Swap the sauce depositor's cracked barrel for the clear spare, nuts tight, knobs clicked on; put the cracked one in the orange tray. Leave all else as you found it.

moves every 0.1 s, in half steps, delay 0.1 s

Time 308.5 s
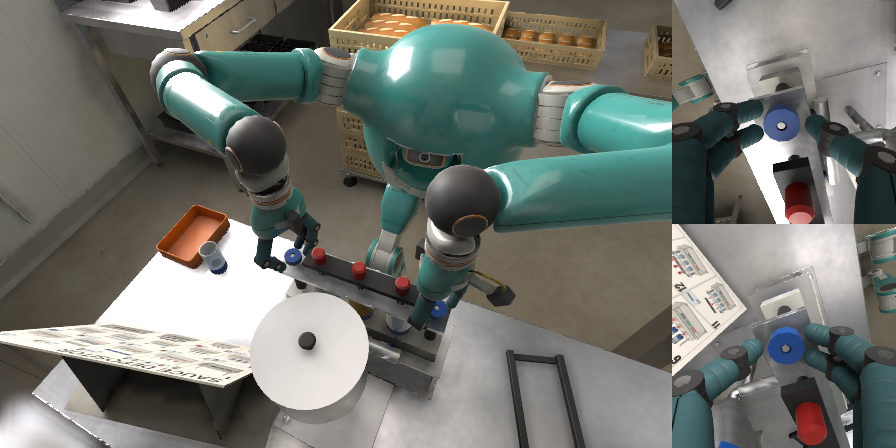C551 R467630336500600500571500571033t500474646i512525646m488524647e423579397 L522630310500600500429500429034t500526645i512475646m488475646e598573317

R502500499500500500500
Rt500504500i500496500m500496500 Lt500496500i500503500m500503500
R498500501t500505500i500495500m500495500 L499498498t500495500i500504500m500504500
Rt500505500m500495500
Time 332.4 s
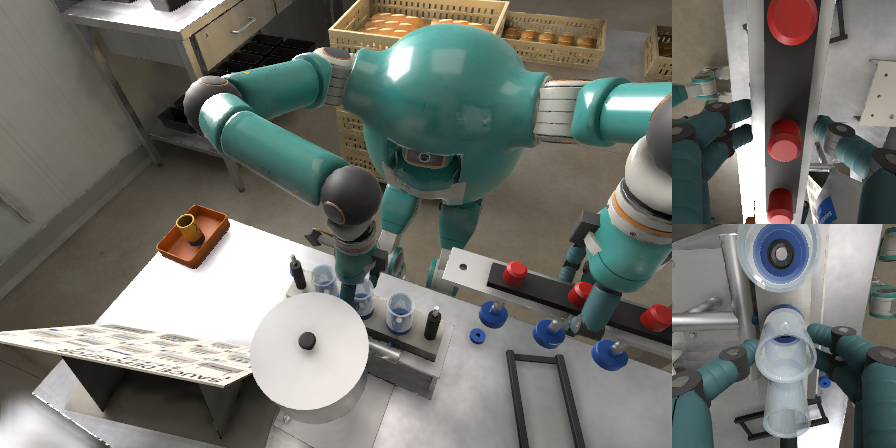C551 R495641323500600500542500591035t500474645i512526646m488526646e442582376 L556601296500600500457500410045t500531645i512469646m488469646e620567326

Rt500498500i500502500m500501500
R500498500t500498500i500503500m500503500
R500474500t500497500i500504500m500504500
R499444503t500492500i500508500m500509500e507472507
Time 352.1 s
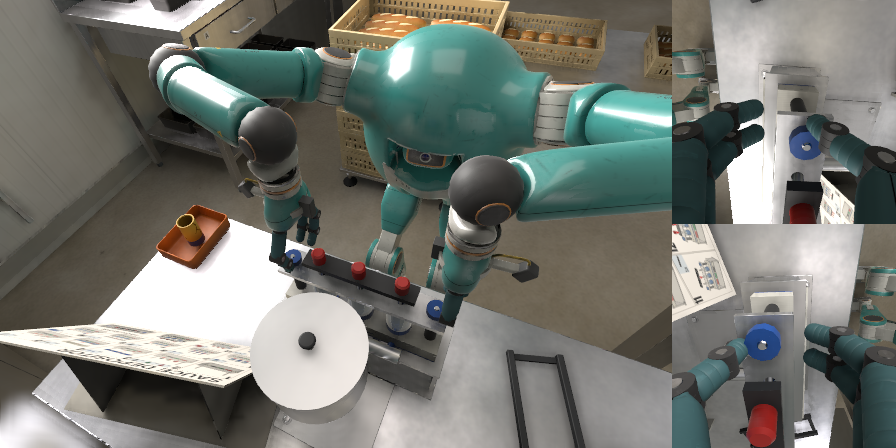C551 R466631341499600499542501591043t500464647i512525647m488524647e420579402 L527630312500600499459499409041t500534647i512475646m488476647e601570319

R445502495t500514498e491504515 L436500500t500492498
R468498487t500505499 L466500491t500491498
R492498491t500499500 L492502491t500497499
hold
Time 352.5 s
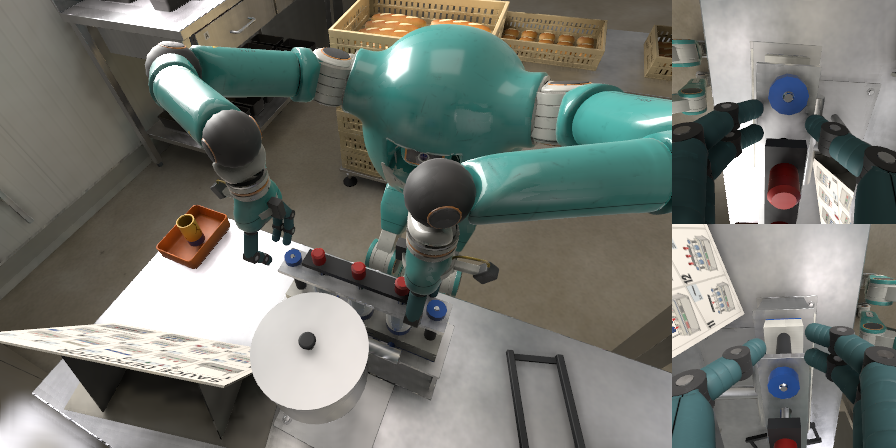C551 R459631340500600500542500591032t500476645i512525647m488525647e419579404 L518630312500600500458500409033t500525645i512475647m488475647e593571318

Lt500501500
hold
hold
R502502499
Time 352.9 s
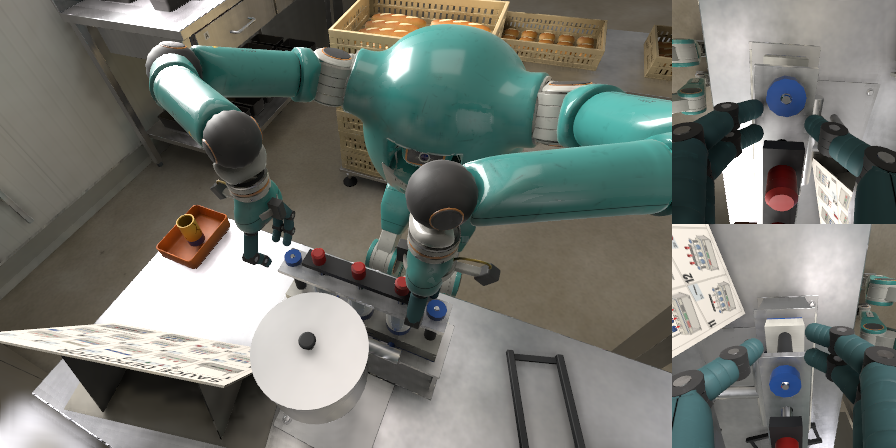C551 R459631340500600500542500591034t500474645i512525647m488525647e419579404 L518630312500600500458500409033t500526645i512475647m488475647e593571318

R502502499 L501500497
hold
hold
hold
R506500475 L505502478
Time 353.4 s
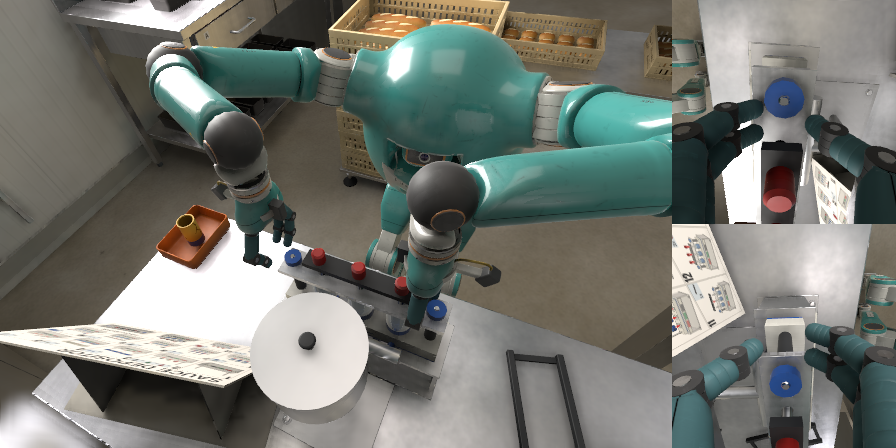C551 R459631340500600500542500591034t500474645i512525647m488525647e419579404 L518630312500600500458500409034t500526645i512475647m488475647e593571318

R512500452 L512502455
R533500451 L533502451
R553500464 L554502462i500509499
R561500485m500488498 L563504484i500513498
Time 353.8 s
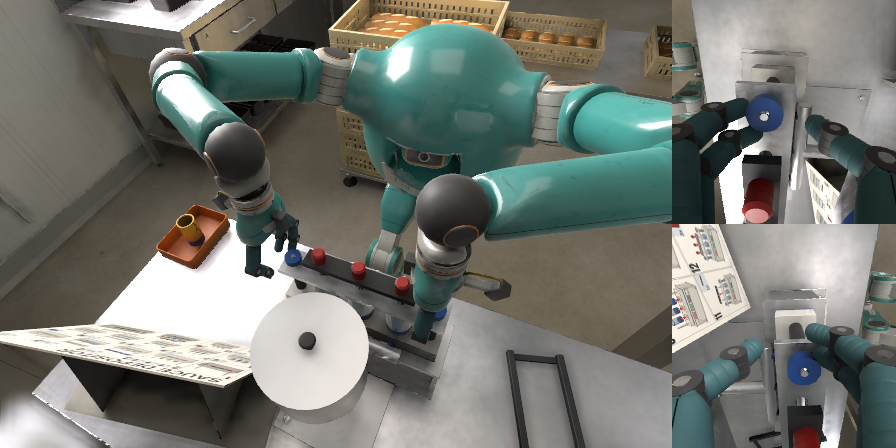C551 R464631333499600501542499591040t500474645i512527647m488535648e425580395 L524630305500600500458500409041t500526645i512471647m488465648e598573317

R556500510i500498499m500486497e512486493 L557506509i500506499m500512498e556494510
R530500536i500492498m500494498 L529502539i500501499m500508498
R498500553i500496499m500499500 L498498553i500499500m500502499
R467500549i500499500m500502501 L467498549
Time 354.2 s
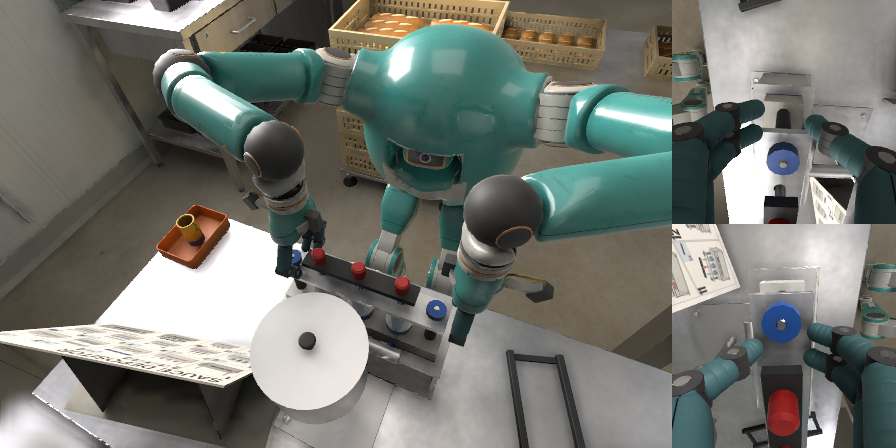C551 R472631337499600500542501591033t500473646i512525646m488523646e424578397 L532630309500600500458500409033t500526645i512476646m488476646e606572319

R443502538 L446500531m500499501
R437504516t500513498 L434500511t500499500
R444502490t500514498 L437500497t500492499
R471498461t500505499e510500482 L472500466t500491499
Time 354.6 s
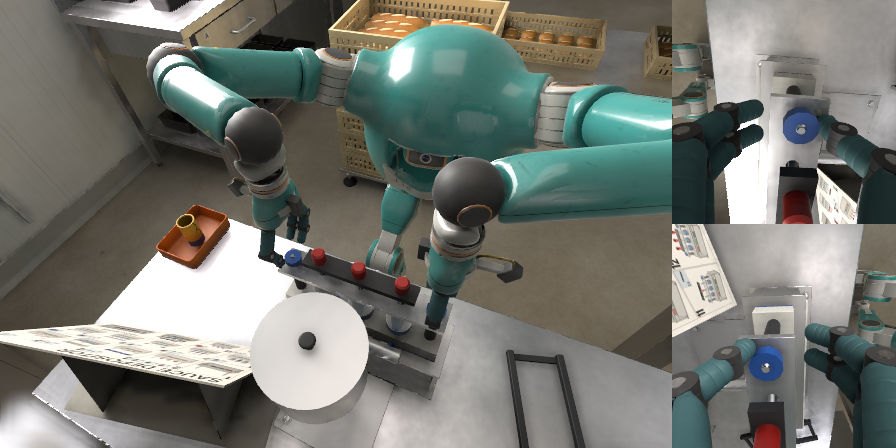C551 R460631341500600500542500591033t500474645i512525647m488524647e419580404 L519630313500600500458500409036t500528646i512476646m488475647e595571318

R505500445t500501500e523496462 L503500444t500497500
R535500450t500498500e531496452 L535502450
R553500464e532494456 L554504462t500501500
R560502486m500488498 L563504484i500512498
